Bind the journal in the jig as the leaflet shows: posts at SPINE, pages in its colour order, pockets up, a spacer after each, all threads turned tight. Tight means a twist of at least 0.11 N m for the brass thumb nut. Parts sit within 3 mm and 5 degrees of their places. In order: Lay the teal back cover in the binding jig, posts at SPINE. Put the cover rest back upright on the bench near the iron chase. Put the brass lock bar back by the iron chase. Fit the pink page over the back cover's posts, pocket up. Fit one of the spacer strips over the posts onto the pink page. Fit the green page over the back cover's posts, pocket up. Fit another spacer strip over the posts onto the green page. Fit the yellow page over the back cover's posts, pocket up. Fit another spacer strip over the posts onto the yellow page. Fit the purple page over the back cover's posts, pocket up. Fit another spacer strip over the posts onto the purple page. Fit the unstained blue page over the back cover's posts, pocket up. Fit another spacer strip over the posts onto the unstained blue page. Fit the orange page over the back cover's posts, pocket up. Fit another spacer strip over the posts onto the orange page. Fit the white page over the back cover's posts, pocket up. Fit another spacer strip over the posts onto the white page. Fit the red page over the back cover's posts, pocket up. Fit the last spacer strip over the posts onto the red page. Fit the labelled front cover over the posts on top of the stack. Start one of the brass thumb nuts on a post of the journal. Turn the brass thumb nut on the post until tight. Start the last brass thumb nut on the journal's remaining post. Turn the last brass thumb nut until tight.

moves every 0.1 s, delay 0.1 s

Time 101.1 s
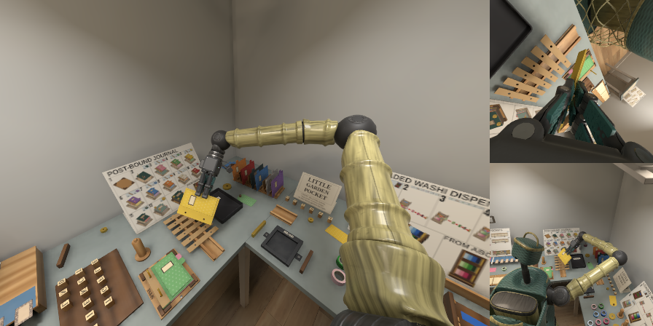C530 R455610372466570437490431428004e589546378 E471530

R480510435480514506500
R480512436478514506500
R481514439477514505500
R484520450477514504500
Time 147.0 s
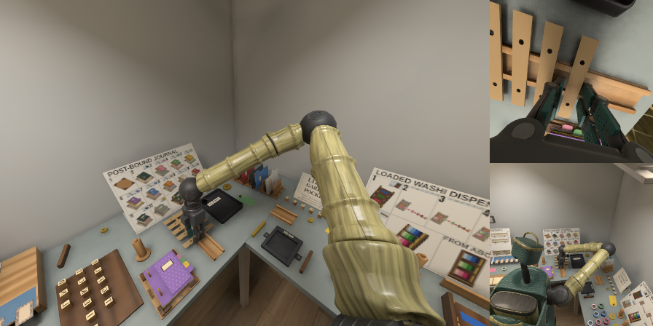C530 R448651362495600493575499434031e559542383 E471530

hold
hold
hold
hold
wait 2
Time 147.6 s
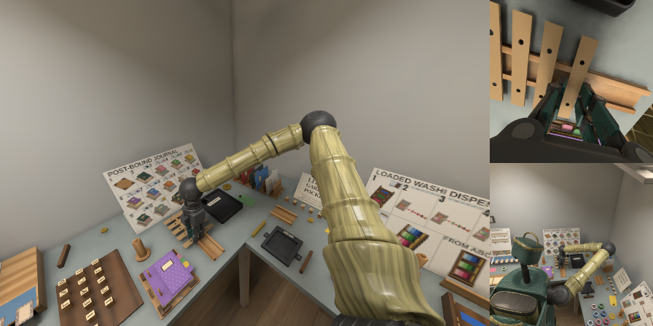C530 R448651362495600493575499434023e559542383 E471530

hold
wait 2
R500492500
R499482498500498500500
R497470489500487498500e499488496
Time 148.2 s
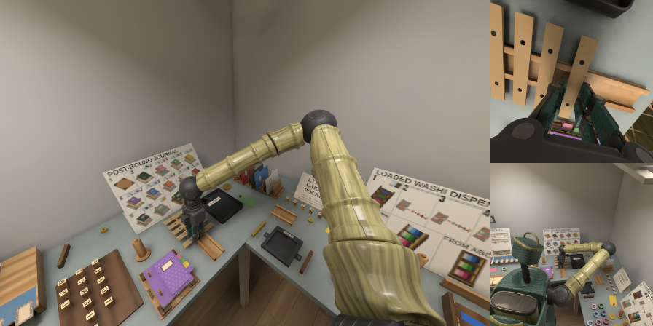C530 R448647362494600493576499435023e560540382 E471530

R493463478498474496500e489486496
R487464465497463495500e478487498
R484467455496457495500e467490499
R483473449496454497500e463493499
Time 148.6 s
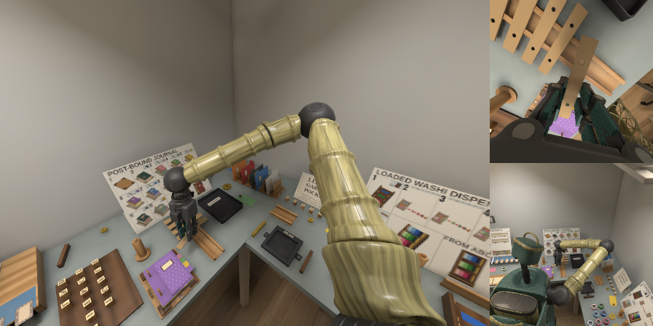C530 R444632348505599489598493480023e551535381 E471530

R483477448496453500500e464496499
R484483450497453503500e466500499
R486490454498454505500e470503500
R489500462500459506500e474506500
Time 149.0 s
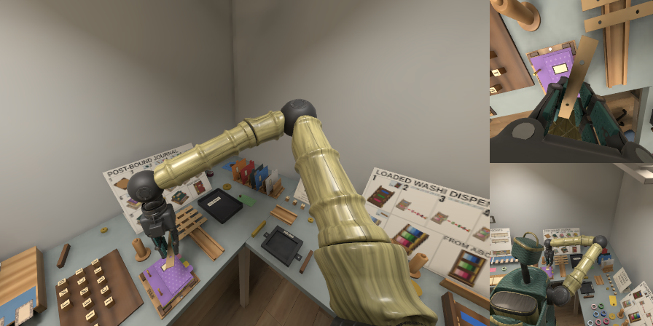C530 R437625327509599490588496548023e537534381 E471530

R492509473501467505500e480510502
R495516486500478503500
R498517494500488502500
R500511499
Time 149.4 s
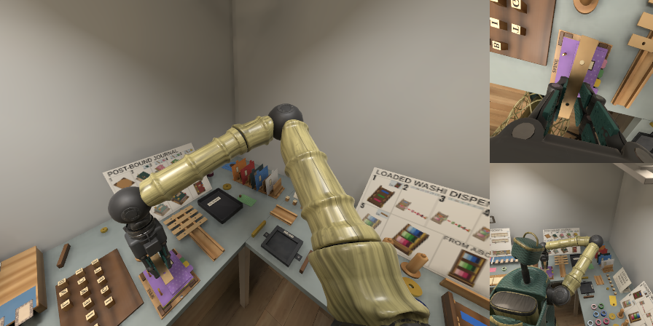C530 R435630320507600494566500575023e530538382 E471530

hold
R500500500
hold
R499501499
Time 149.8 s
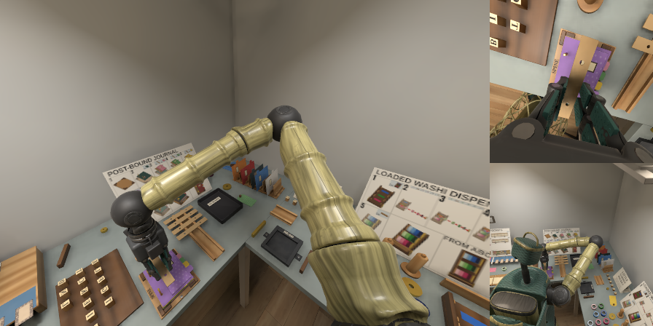C530 R435631320507600494565500576023e530538382 E471530

R495502494
R491504489
R488508487e481505499
R489512487
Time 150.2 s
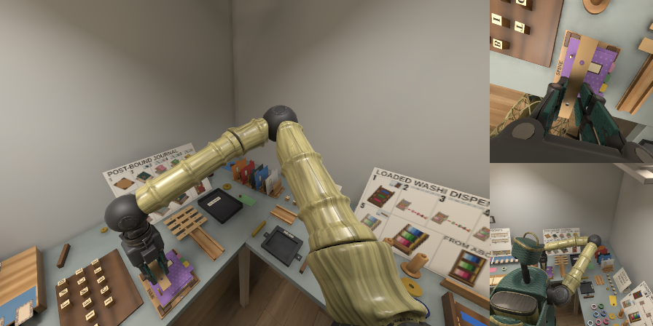C530 R432633316507600494565500576023e524539381 E471530

R493514492
R497514497
R500516500
R501518500e498512504
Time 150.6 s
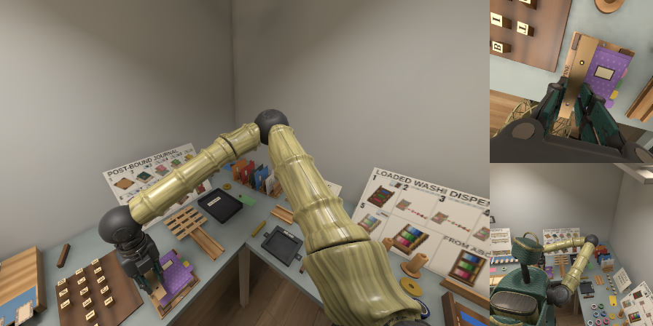C530 R430640314507600494565500576023e520542381 E471530

R500518500
R500516500
R500509499
hold
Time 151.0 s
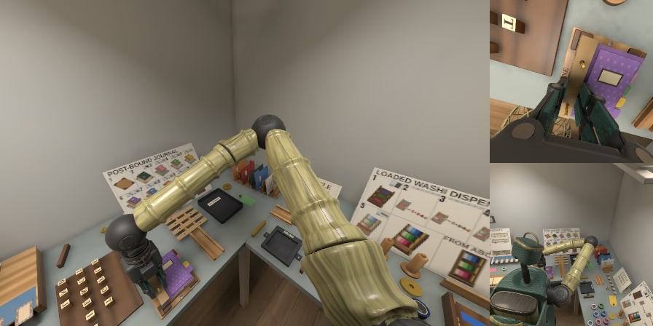C530 R430646314507600494565500576023e518546382 E471530

hold
R500500500500500500510
R500500500500500500505
hold
hold
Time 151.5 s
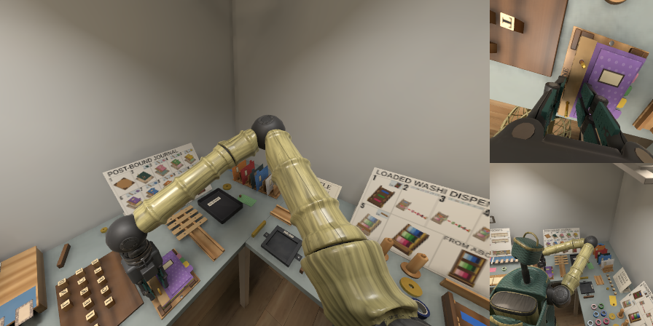C530 R430646314507600494565500576029e518545382 E471530

R500498500
R500492500
R501483501e506492499
R504471506500504500500e516486499
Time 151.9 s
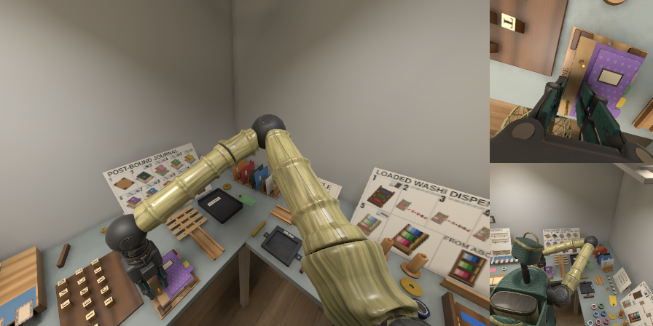C530 R430644314506600494565500576028e520543382 E471530

R509463515500508500500e529482499
R518464532500511501500e547484501
R527473546500513501500e561491503
R532480555500513502500e567498502
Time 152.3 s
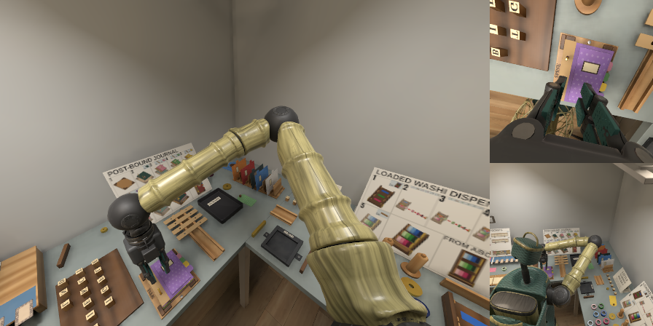C530 R436629324505600494574501567028e539537383 E471530

R533486557500513501500e566503500
R533489557499513500500e561507498
R533491557500513500500e557507495
R534492558500513500500e553507493
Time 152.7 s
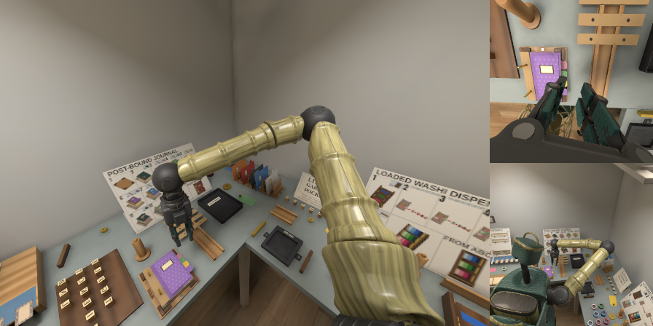C530 R450623348501600492586503551028e566540382 E471530

R535492558500513499500e547508492
R534492558500513498500e542506491
R534492557500513498500e536507491
R535492558500514498500e532507491
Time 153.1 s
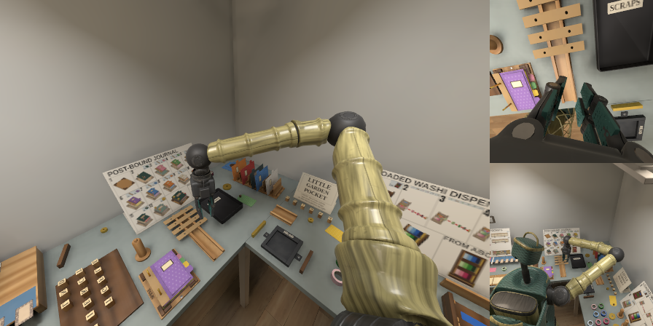C530 R464620373500600491594503533028e585543378 E471530

R535491557501514497500e528504491
R535491557501514497500e522503492
R535491557500514496500e519503493
R535491556500514496500e513502495
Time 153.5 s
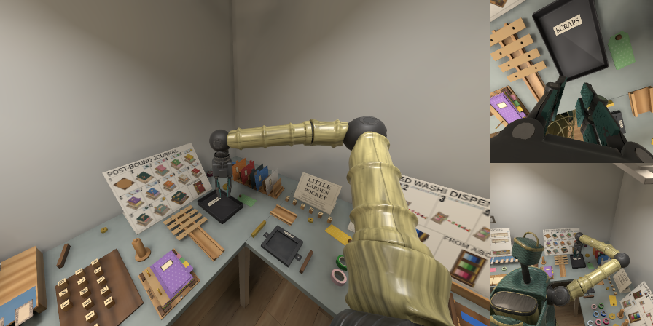C530 R480616398501599490599500513028e596546374 E471530

R535491557501515495500e508500496
R536490557501516495500e505499497
R536489556501517494500e501499499
R536490556502517494500e497497501
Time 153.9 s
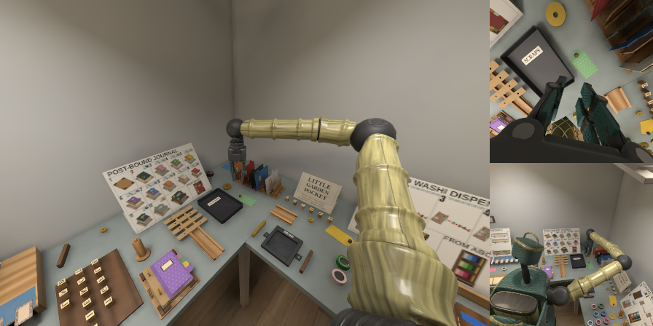C530 R495612422504599489599494490028e599546373 E471530

R536491556502517493500e493496502
R537493555502519492500e489497504
R537497553503521492500e487498505
R533506543503520492500e489501505
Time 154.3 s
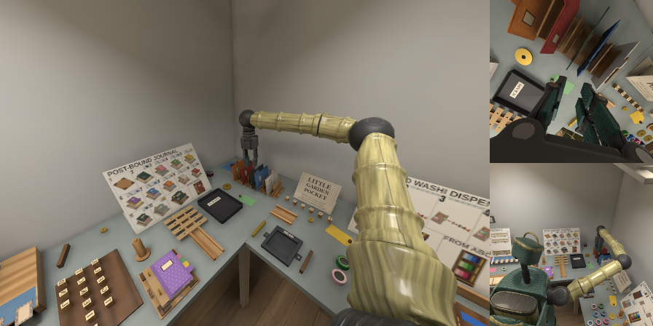C530 R512608446511599488592485463028e596545374 E471530

R526514529503517493500e492504505
R515519514502511495500
R506518504
R501511499501501499500
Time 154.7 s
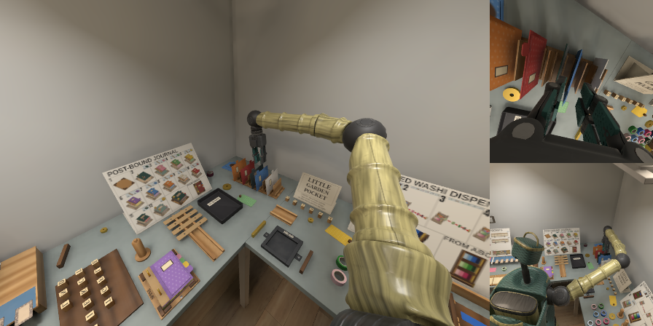C530 R521615457516598487580480444028e594547376 E471530

hold
hold
hold
hold
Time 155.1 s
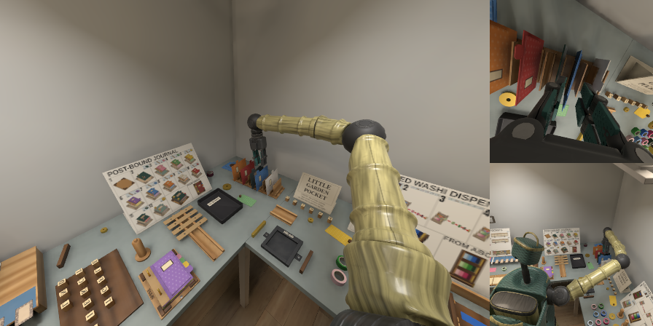C530 R521617457516598488580480444028e594547376 E471530

hold
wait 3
R500505499501500500488
R501512498
R503522497
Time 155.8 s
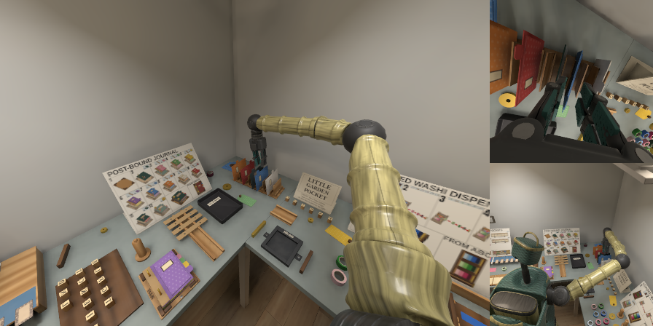C530 R522619456516598489580480444016e595548376 E471530

R504527496e507512500
R504524496
R503516498
R500507499
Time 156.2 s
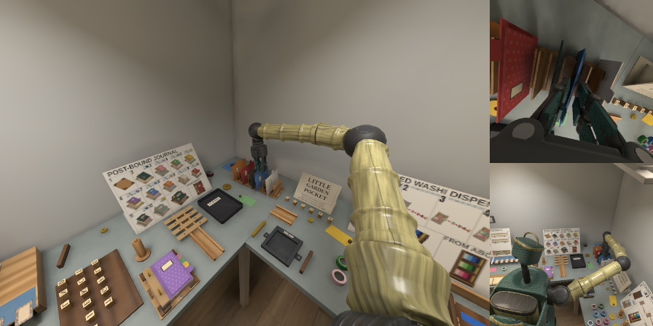C530 R523629455516598488580480444016e596552376 E471530

hold
hold
hold
R500499499501500500483
hold
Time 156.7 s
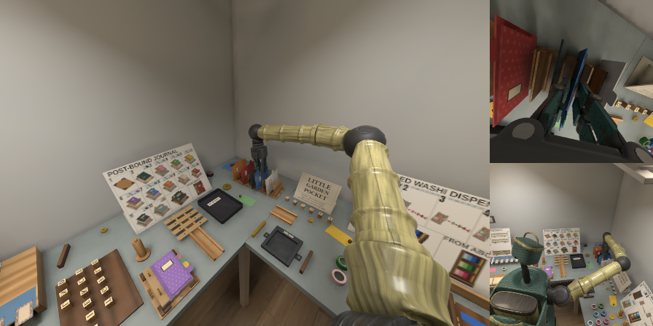C530 R523630455516598489580480444016e597552376 E471530

R500499499500500500500
hold
hold
hold
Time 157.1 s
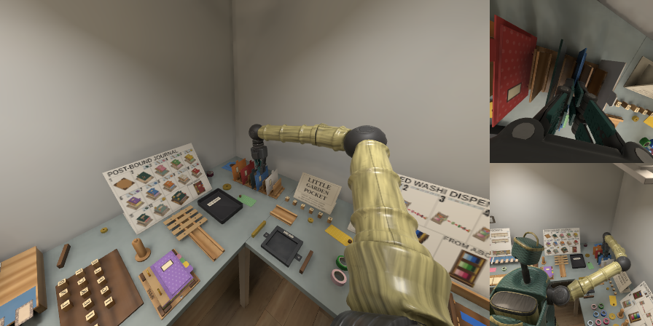C530 R524630455516598489580481444004e597552376 E471530

R498491500
R496480501
R493463503e494488499
R491449505e491484499
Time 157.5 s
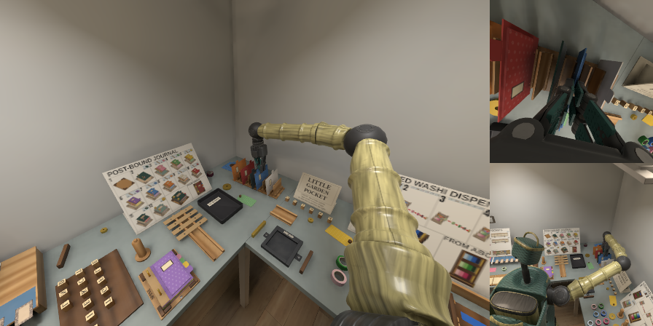C530 R523624456516598489580481444004e596549375 E471530

R490440506e487481500
R489439505
R486449497498505499500
R480462486496511498500
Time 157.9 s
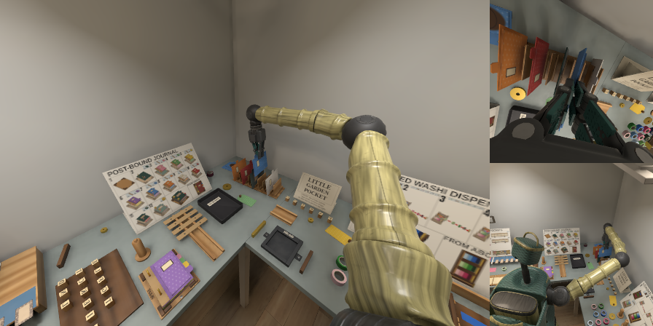C530 R518600458515598489580481443004e590540375 E471530

R471477469496516498500e490488499
R465490454496519498500e498492498
R462498444495520499500e502494497
R461503441494520500500e502496498
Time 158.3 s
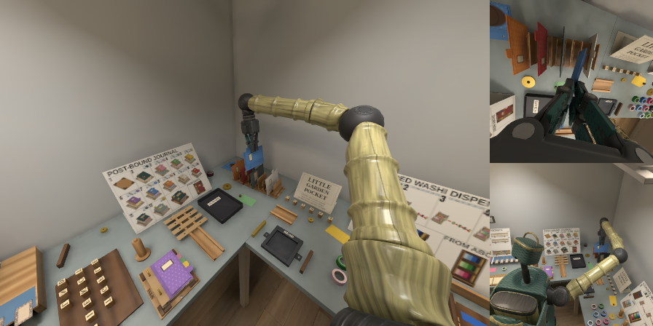C530 R508591446515597481566476429004e587536374 E471530

R462509441493519501500e504500498
R463511441491519502500e504501499
R465511441490519503500e504503500
R465511441489518503500e504504500
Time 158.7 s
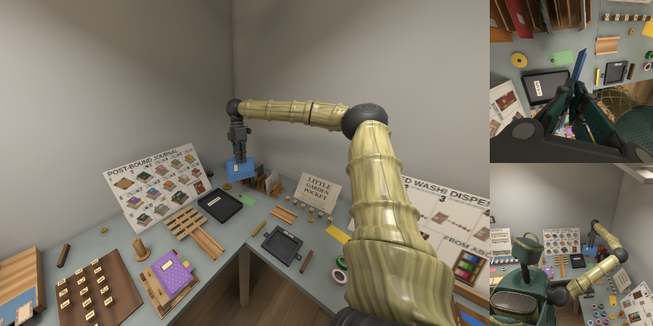C530 R490595418507594468541468414004e589535374 E471530

R464512439488518504500e504506501
R464511439487518504500e504507501
R465512439485518504500e504510502
R465512439483518505500e504512503
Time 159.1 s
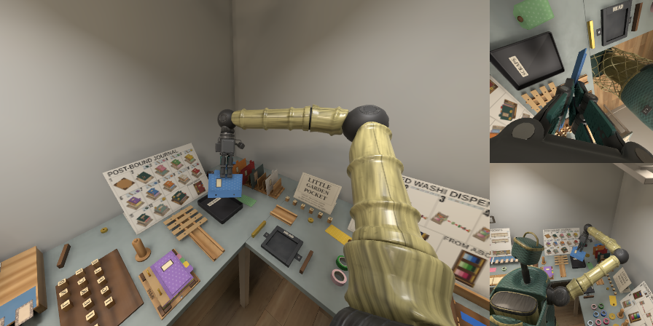C530 R475599392493588453519455413004e590537374 E471530

R465512440482518505500e505513503
R466513440481519505500e505517504
R466514439479520504500e505521505
R467515441477520504500e504524506
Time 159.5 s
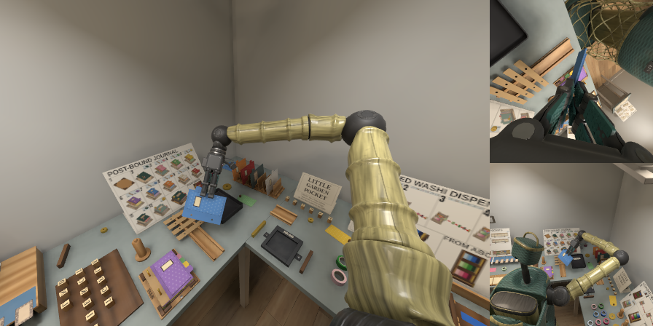C530 R460605367474573437500434425004e591543376 E471530

R467519441475520504500e504532508
R469522443473521504500e505537508
R474529452473522503500e504545508
R481535464475520502500e505549507
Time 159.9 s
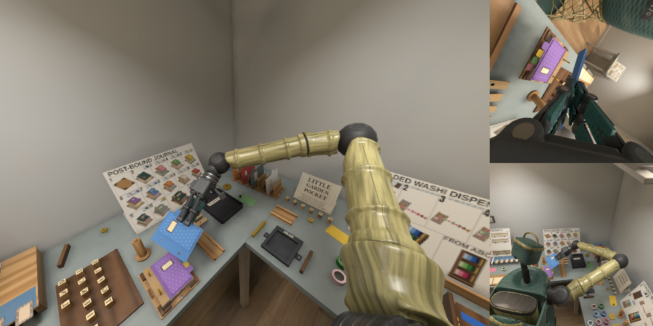C530 R446613342451546426485412455004e591557379 E471530

R490533480484513501500e506539504
R497525493493507501500e504524501
R500513499e503510500
R500504499e501502500
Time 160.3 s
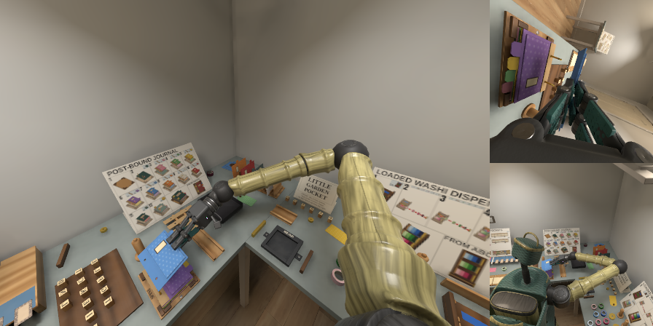C530 R442624334438531427480405477004e592568380 E471530

Re500500500
hold
R499501500
R498508497499500499500
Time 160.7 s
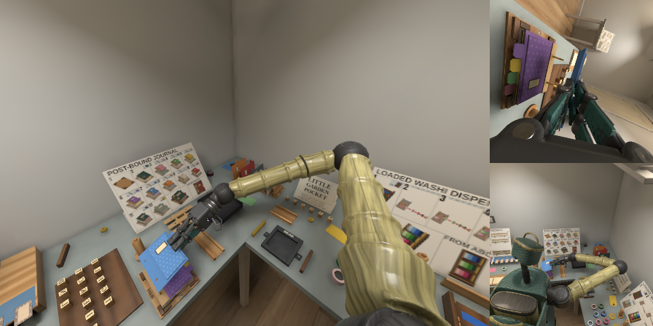C530 R442625334438531428480405476004e592568381 E471530

R496515495498499499500
R496520496
R498521498
R499518499
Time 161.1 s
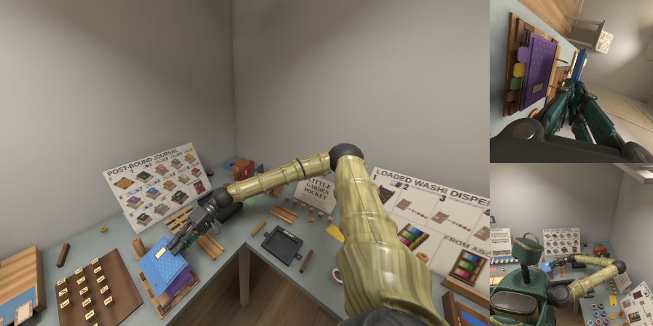C530 R441632333439530426480405478004e589572382 E471530

R500517499
R500518499
R500518499
R500511500
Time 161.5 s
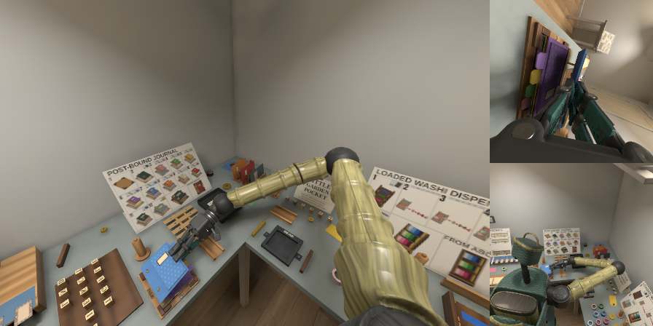C530 R441640333439530427480405478004e587576383 E471530

hold
hold
hold
hold
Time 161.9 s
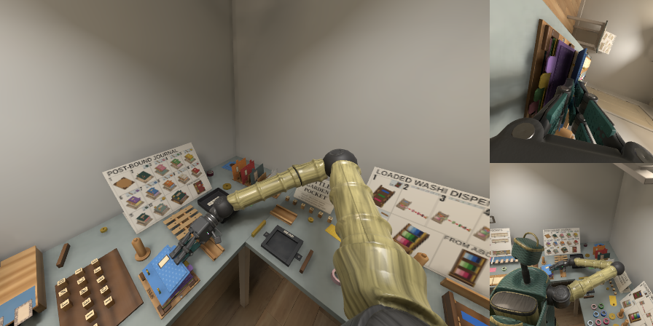C530 R441641333439530427480405478004e587577383 E471530

R499500499500500500523
hold
hold
R500500500
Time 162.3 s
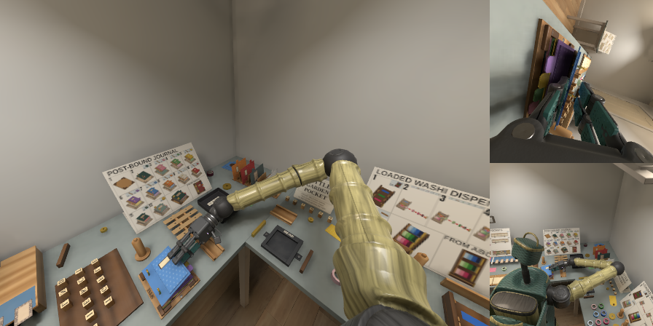C530 R441641333439530427480405478029e587577383 E471530

R501500501
R505500506
R509499511
R514499516501499500500
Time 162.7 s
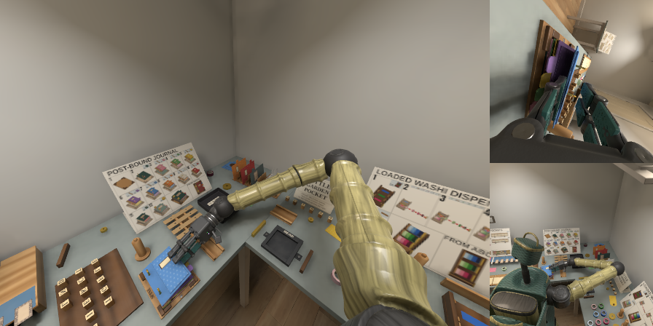C530 R443641335439530427480405478029e589576382 E471530

R517498520503496500500e514497495
R518492523508486502500
R518485525515475504500
R514478526520468505500
